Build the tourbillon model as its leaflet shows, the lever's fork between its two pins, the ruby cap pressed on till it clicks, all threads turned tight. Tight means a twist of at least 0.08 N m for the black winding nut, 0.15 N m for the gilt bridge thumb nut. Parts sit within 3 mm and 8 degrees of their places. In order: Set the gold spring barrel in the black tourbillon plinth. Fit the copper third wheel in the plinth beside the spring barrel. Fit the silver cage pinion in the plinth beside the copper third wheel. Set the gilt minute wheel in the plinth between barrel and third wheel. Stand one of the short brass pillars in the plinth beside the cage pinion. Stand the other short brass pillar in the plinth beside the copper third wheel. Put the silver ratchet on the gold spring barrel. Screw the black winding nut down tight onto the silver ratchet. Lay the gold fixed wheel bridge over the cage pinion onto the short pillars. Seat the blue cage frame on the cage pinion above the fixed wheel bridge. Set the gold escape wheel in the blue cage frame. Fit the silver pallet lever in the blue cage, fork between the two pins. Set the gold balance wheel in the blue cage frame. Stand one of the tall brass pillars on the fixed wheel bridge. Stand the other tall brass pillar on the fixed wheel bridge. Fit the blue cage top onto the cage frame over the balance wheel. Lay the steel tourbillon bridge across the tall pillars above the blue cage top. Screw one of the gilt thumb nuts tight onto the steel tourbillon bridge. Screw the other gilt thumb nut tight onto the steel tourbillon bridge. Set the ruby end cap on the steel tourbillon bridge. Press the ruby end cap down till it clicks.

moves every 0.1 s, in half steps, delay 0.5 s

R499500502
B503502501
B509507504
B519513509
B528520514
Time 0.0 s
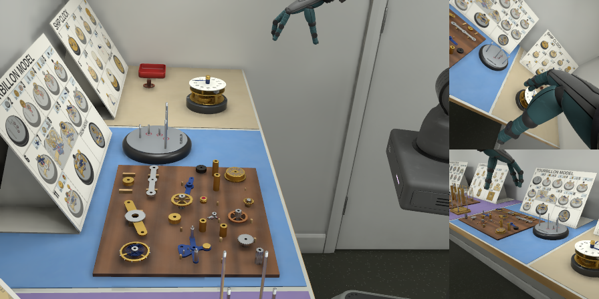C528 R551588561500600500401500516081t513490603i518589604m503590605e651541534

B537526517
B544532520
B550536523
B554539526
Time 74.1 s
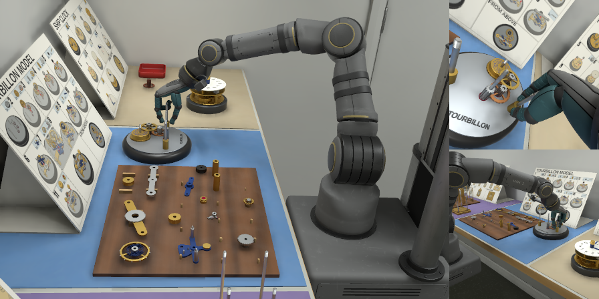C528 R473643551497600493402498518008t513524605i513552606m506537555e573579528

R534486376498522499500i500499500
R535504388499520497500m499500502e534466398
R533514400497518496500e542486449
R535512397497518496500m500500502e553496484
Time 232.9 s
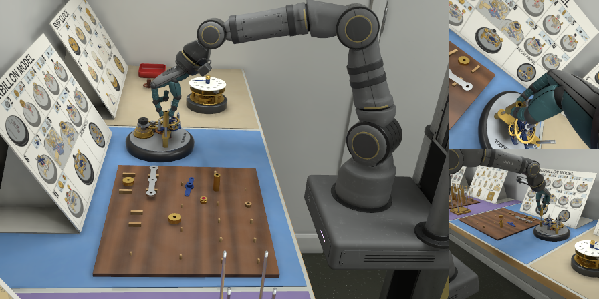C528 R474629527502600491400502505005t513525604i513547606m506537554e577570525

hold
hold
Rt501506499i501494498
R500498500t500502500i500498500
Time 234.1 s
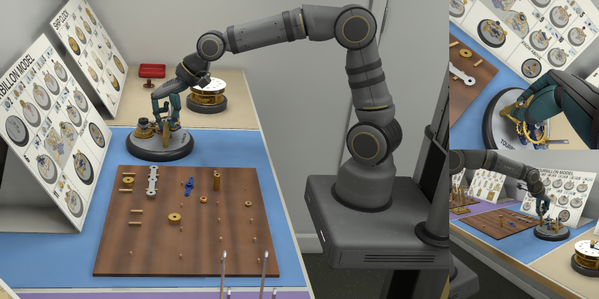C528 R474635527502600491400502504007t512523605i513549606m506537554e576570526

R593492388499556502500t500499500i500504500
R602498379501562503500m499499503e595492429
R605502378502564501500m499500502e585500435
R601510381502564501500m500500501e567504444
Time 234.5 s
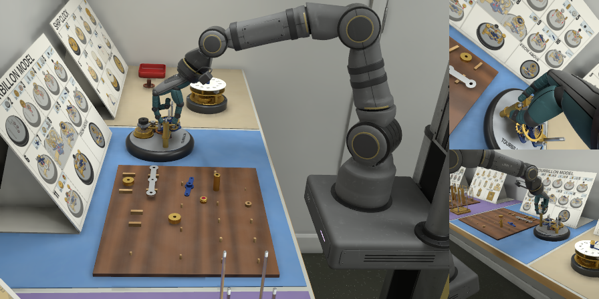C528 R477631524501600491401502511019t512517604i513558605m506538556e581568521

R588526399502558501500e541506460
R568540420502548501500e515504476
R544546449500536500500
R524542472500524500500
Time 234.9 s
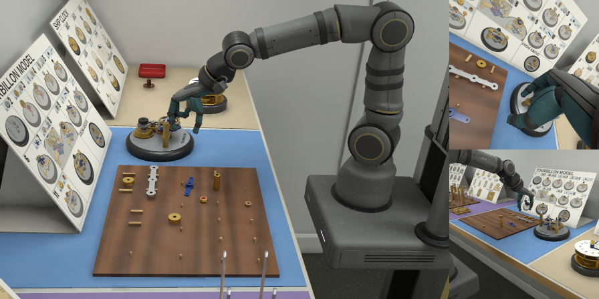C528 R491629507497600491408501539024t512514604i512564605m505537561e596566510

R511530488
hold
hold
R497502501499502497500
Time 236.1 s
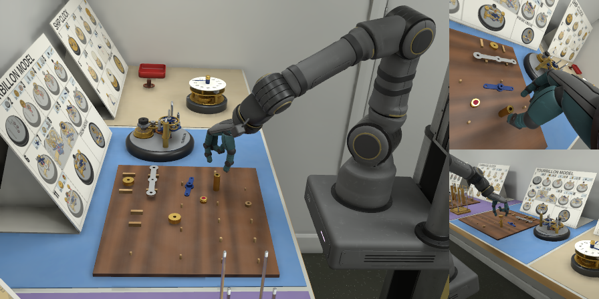C528 R507638489494600494429500571024t512514605i512564605m505537562e598566506

R500538500t500504500i500494500
R500526500t500505500i500494500
R500514500t500505500i501494500
Rt500505500i501494500
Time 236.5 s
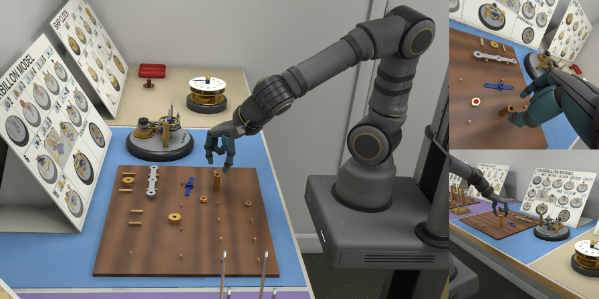C528 R507639489494600494429500570018t512518605i513560605m506537562e597566506

R499502502t500505500i501494500
Rt500501499i500498499
Rt501505499i501494498m500500499
Rt501507498i501492497m500500497
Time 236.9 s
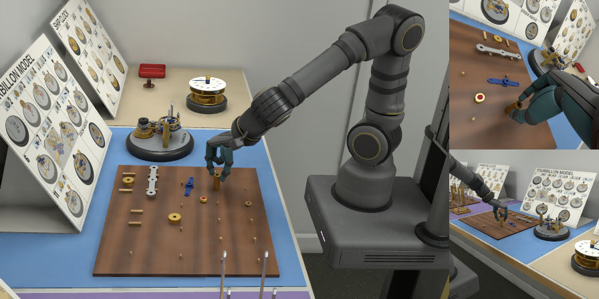C528 R507645489494600494429500571010t513522605i513553606m506537562e593566509

hold
Rt500508498m500500497
Rm500500497
hold
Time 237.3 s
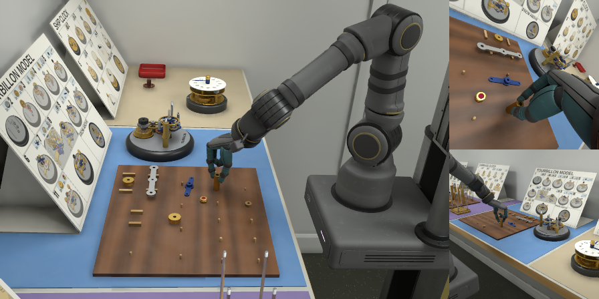C528 R507646489494600494429500571005t513526605i513549606m506537562e592566509

R499498502
R499488502m500500497
R499472502
R498448504500496500500
R496424507500488500500
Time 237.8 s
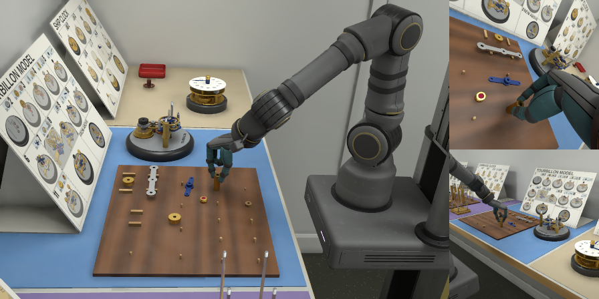C528 R507646489494600494429500571004t513526605i513549606m506537558e592566509

R486400522500478500500
R474386543500470500500
R458392573500464500500
R445408600500462500500
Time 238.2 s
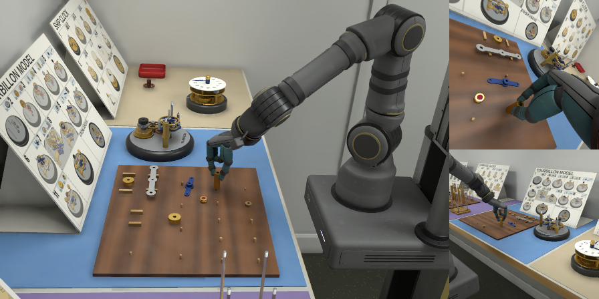C528 R507643489494600494429500570004t512526605i513549606m506537555e595566508

R435436622500462500500
R431460635500462500500
R432480642502462501500
R432492647501460503500
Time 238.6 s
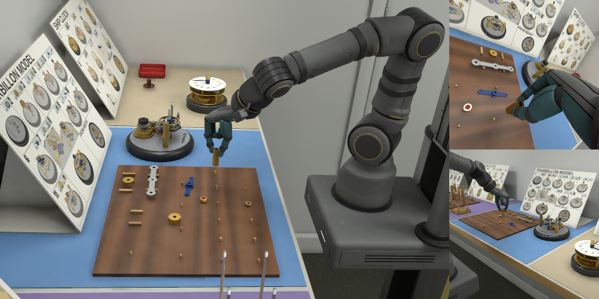C528 R504627494495600493420500560004t512526605i513548606m506537555e603567505

R433498648501460503500
R435500649501460503500
R438500643502462501500
R442502635502464501500
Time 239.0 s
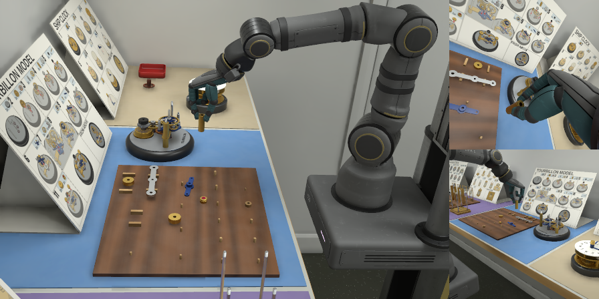C528 R493619513497600491410501543004t512526605i513548606m506537555e598566510

R452506617502468501500
R462510595501472503500
R475514561
R486516536501488503500t502508498
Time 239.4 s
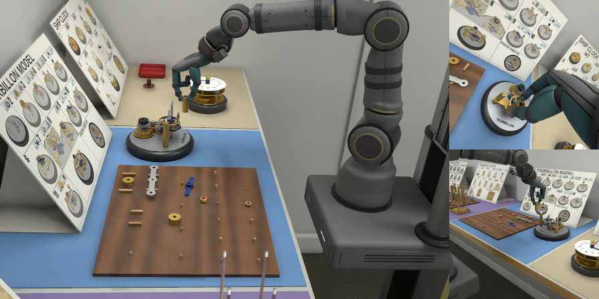C528 R483619535499600491403501523004t512526605i513548606m506537555e586567519

hold
R497508505
hold
hold
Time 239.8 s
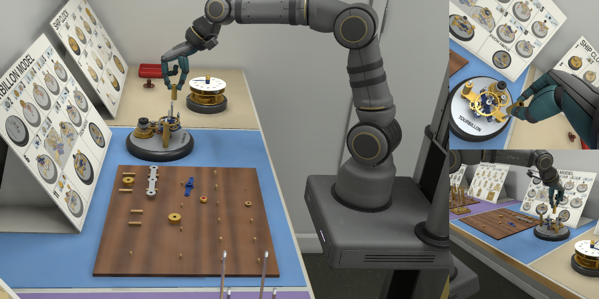C528 R477619550500600491400501508004t512526605i513548606m506537555e577570526

hold
hold
hold
hold
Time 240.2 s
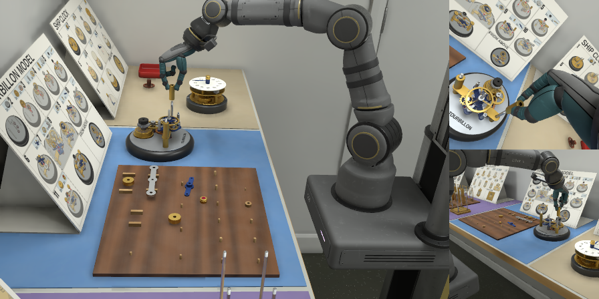C528 R476621553499600491400500505004t513526605i513549606m506537555e575571529

hold
R501498498
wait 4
R497500501499500497500
R498504499
R498506499
R498508499
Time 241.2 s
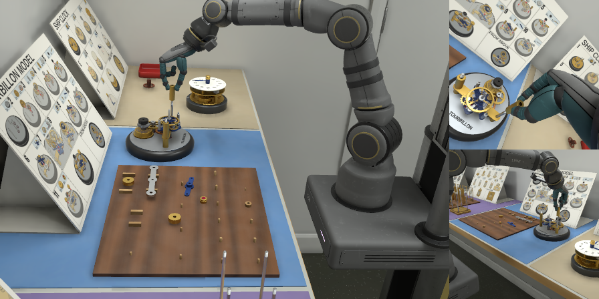C528 R476621553499600491400500505004t513526605i513549606m506537555e575571529

R500508500
R500508500
R500508500
R500508500
hold
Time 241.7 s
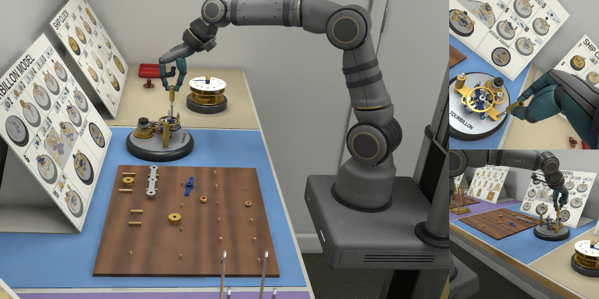C528 R476622553500600491400501505004t513526605i513549606m506537555e574571530

R499504502
hold
hold
hold
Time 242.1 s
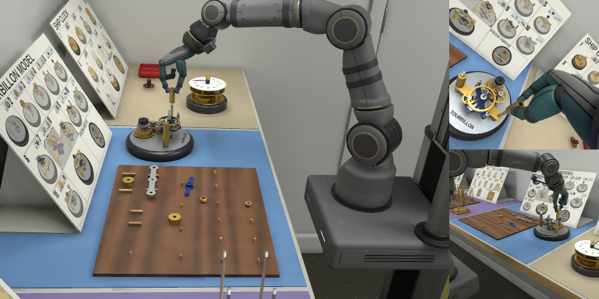C528 R476623553500600491400501505004t513526605i513549606m506537555e574571530

R500508500
R500518500
R500530500
R500540500
R500544500
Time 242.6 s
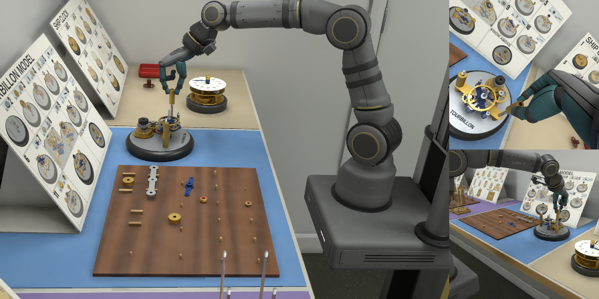C528 R476624553500600491400501505004t513526605i513549606m506537555e574571530

R500546500
R498538499
R500528500
hold
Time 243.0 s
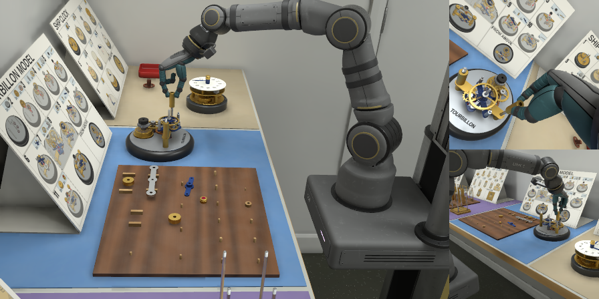C528 R476628553500600491400501505004t513526605i513549606m506537555e574572530

hold
hold
hold
Rt500506498i501494498
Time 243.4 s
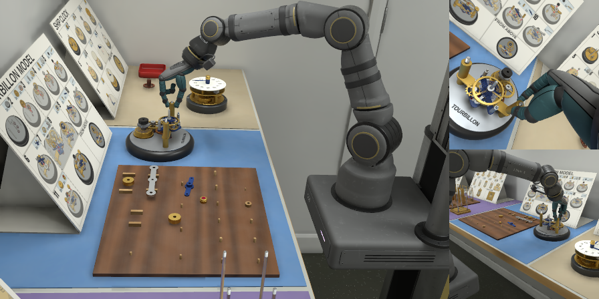C528 R476634553500600491400501505004t513526605i513548606m506537555e573572531

R497498501t500502500i500498500
Rt500499500i500501500
R498496499t500499500i500501500
R500490500t500498500i500502500
R501478498t500498500i499503500
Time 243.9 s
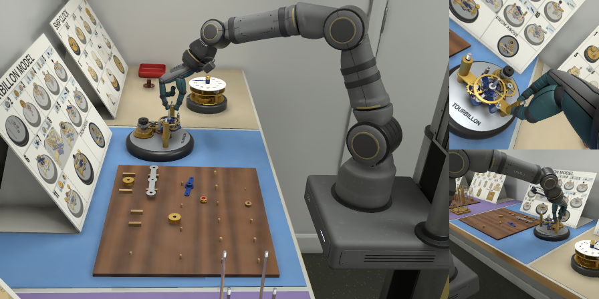C528 R476635553500600491400501505004t513526605i513549606m506537555e573572531

R504464488500496500500t500495500i499507500m500500501
R507456470500492500500t500490500i499512500m500500504
R516462434500484500500i500511500
R523474397500478500500
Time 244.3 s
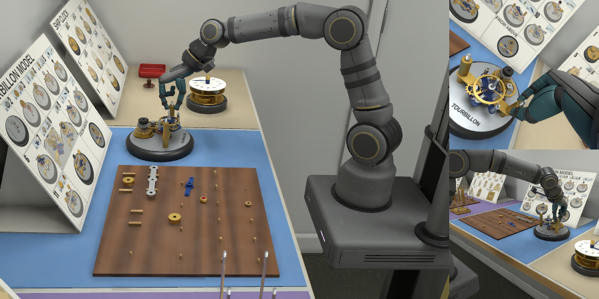C528 R476635553500600491400501505006t513525605i513550606m506537555e573572531

R531486370500472500500m500500504
R534494354500468500500
R537498348498468499500m500500503
R538502347498466499500
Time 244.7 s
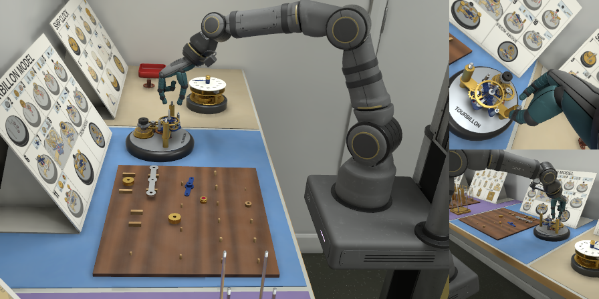C528 R476630551500600491400501502017t513518605i512559606m506537557e574571530

R537504348498466499500t500501500
R536512350500466500500
R535530356500468500500
R533552369500468500500
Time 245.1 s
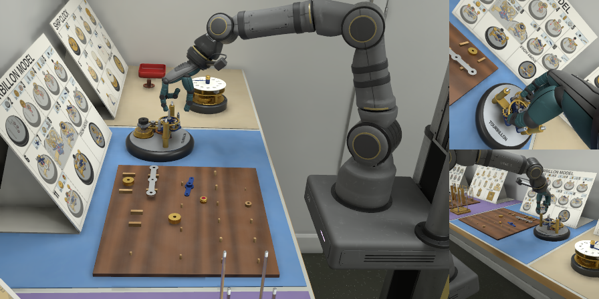C528 R482627528501600492401500486024t513514605i513564606m506537561e582568522

R526570396498470499500
R518578430498474499500
R510572463498482499500
R505556482500488500500
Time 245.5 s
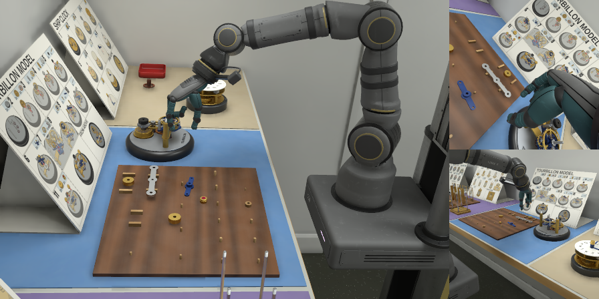C528 R488629505503600492405500468023t513515605i513564606m506537562e587567517

R501536494
hold
hold
hold
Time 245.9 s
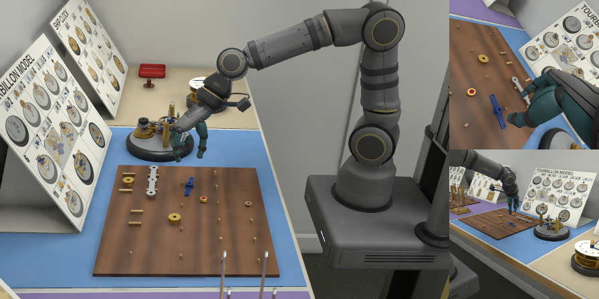C528 R491640491504600492411500455023t513515605i513564606m506537562e585567516

hold
hold
hold
hold
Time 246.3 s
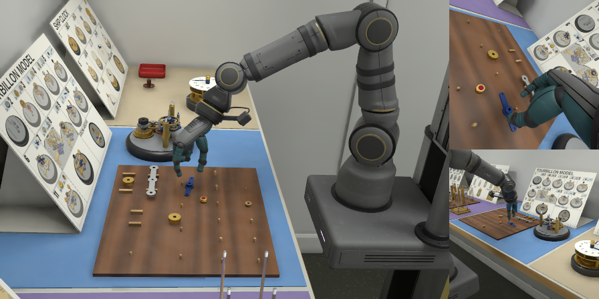C528 R492644490504600493412500452023t513515605i513564606m506537562e583567517

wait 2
R499510502t500506500i500493500
R499522502
R499536502t500506500i500493500
R500542500t500506499i500492499
R500538500t500505500i500492500
R500526500t500505500i501493500
R499514502i501494500
Rt500505500i501493500
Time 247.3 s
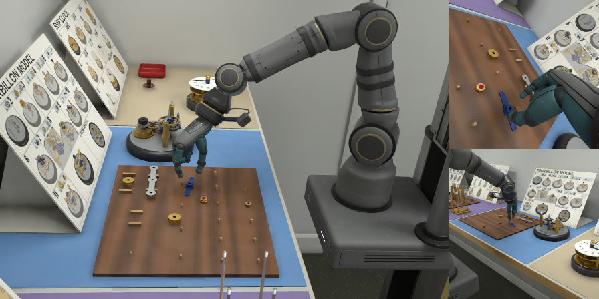C528 R492646490504600493412500453017t513519605i513559606m506537562e582567517

Rt500503499i500496499
Rt500506498i501493497m500500498
Rm500500497
hold
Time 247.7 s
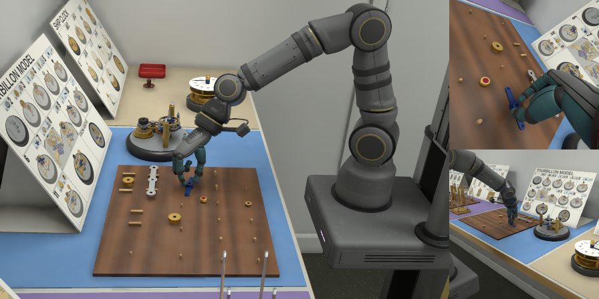C528 R492652490504600493412500453006t513525605i513550606m506537562e579568518

Rm500500497
hold
hold
R498488499m500500498
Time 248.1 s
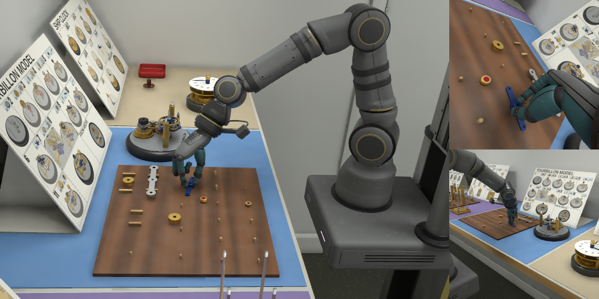C528 R492652490504600493412500453005t513526605i513548606m506537562e579568518

R499470502
R498442504500506500500
R497418510500514500500
R488394532500524500500
R481382560500532500500
R469392596500540500500
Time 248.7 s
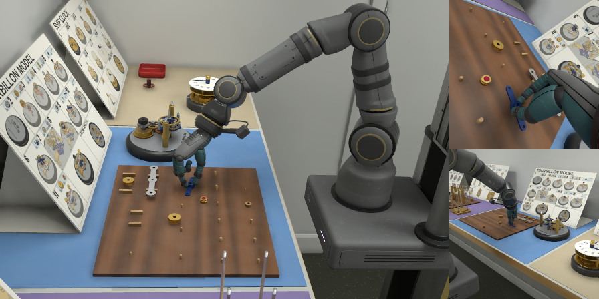C528 R492652490504600493412500453004t513526604i513548605m506537557e579568518

R460412626500544500500
R454444647500544500500
R451468657500544500500
R451486657500542500500
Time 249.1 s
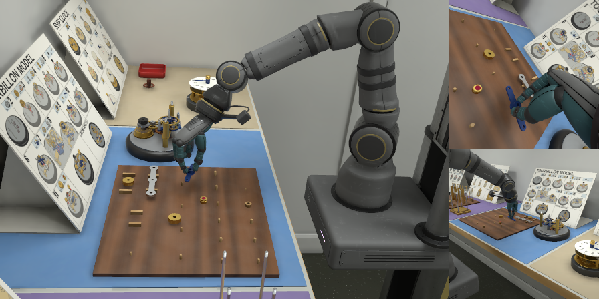C528 R491641491504600492409500458004t513526604i513548605m506537556e585567516

R453496649500540500500e458512543
R460504630500536500500
R468508607500530500500
R479514572502520501500
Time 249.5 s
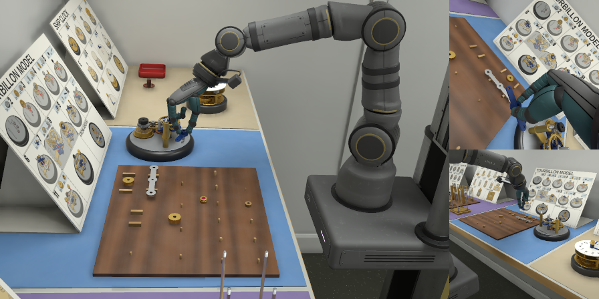C528 R486626508502600491402500478004t513526604i513548605m506537556e586567517

R485516542502512501500
R493514519t502506499i501495499
hold
hold
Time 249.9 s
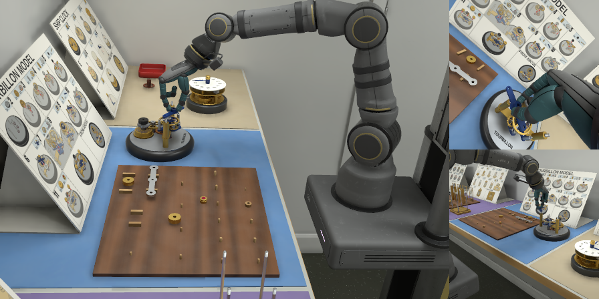C528 R478625531500600491400500500004t513526604i513548605m506537556e580568523

hold
hold
hold
R500500500501494503500
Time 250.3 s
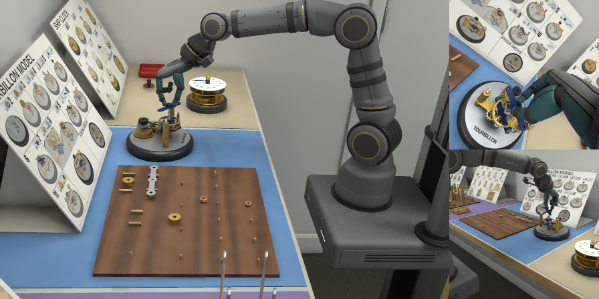C528 R475627540499600491400500509004t513526605i513549606m506537556e577570526

R500502500501488503500
R500504500501488503500
R500508500
R500508500
R500510500t500505498i501493497
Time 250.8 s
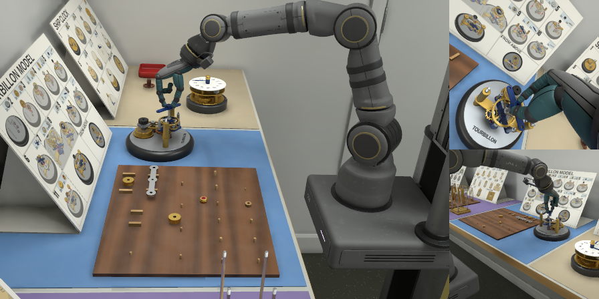C528 R475628541499600491400500509004t514526605i514549606m506537556e577570526

R500508500
R500508500
R499506502t499506499i500495499
hold
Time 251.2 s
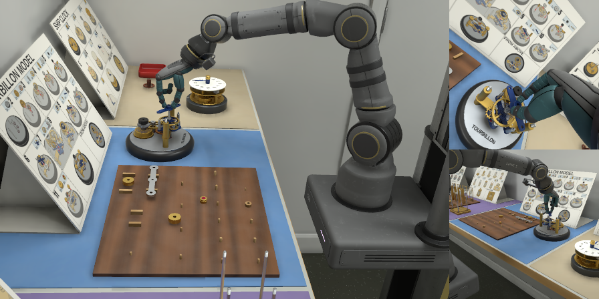C528 R475628540498600492400499504004t514526605i514549606m506537556e577570527

hold
hold
R500500500
hold
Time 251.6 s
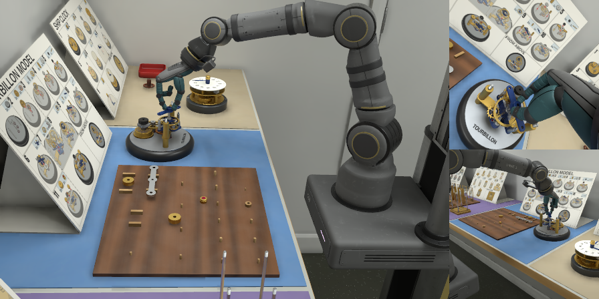C528 R475630540498600492400499504004t514525604i514548605m506537556e577570527

hold
R500504500
R499508502
R499510502
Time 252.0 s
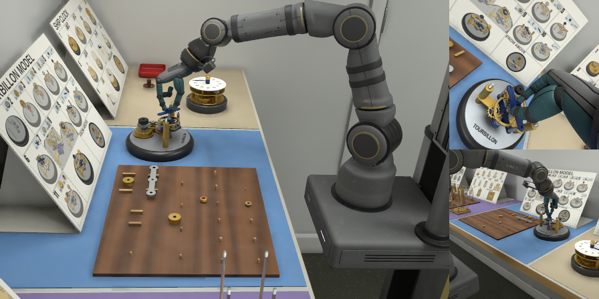C528 R475630540498600492400499504004t513526605i513548606m506537556e577570527

R499512502
R500512500
R500512500
R499512502
